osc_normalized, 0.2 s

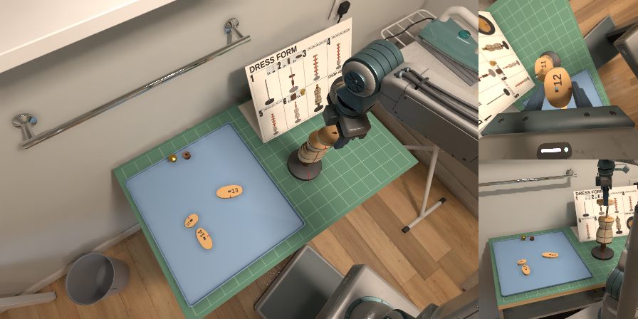R 463 -243 339, -5 -7 -100, -79 62 0, 51. Camera 432 135 893, 26 -29 -92, -74 -68 1

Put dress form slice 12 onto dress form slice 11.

[0.020, -0.034, 0.000, 0.000, 0.000, 0.000, 0.26]
